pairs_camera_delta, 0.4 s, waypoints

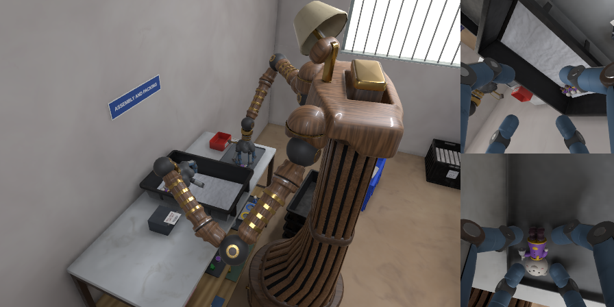R 88 74 2038, -7 91 42, 89 -13 43, 56, tips 0 -38 179, 37 0 179, 0 37 179, -38 0 179. L -190 130 1493, 25 28 93, -38 91 -17, 81, tips 0 51 179, 51 0 179, 0 -50 179, -51 0 179. Base. Camera 2067, 0 -82 -58

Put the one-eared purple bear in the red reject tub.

R: position x=+0 y=+0 z=+0 grip=-22 thumb thumb_x=+0 thumb_y=+14 thumb_z=+0 index index_x=-12 index_y=+0 index_z=+0 middle middle_x=+0 middle_y=-12 middle_z=+0 ring ring_x=+12 ring_y=+0 ring_z=+0 | L: position x=+0 y=+0 z=+0 rotation rx=+0.1 ry=+0.0 rz=-0.1 grip=+1 thumb thumb_x=+0 thumb_y=+0 thumb_z=+0 index index_x=+0 index_y=+0 index_z=+0 middle middle_x=+0 middle_y=+0 middle_z=+0 ring ring_x=-1 ring_y=+0 ring_z=+0 | base forward=+0 left=+0 turn_left=+0.0
